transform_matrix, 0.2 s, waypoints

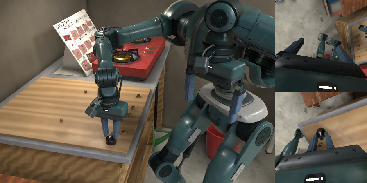R 461 -3 49, -1 1 -100, 70 -72 -1, 25. L 315 272 268, 0 0 -100, 22 -98 0, 110. Base. Camera 699 643 586, -41 -78 -48, -89 46 0
right matrix: 0.716 0.698 -0.005 0.461 0.698 -0.716 0.007 -0.003 0.001 -0.008 -1.000 0.049; gripper: 0.025
left matrix: 0.976 0.216 0.000 0.315 0.216 -0.976 -0.003 0.272 -0.001 0.003 -1.000 0.268; gripper: 0.110
base: 0.000 0.000 0.000

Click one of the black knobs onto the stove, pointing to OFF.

right matrix: 0.716 0.698 -0.003 0.461 0.698 -0.716 0.007 -0.003 0.002 -0.007 -1.000 0.043
left matrix: 0.976 0.216 0.000 0.315 0.216 -0.976 -0.003 0.272 -0.001 0.003 -1.000 0.269
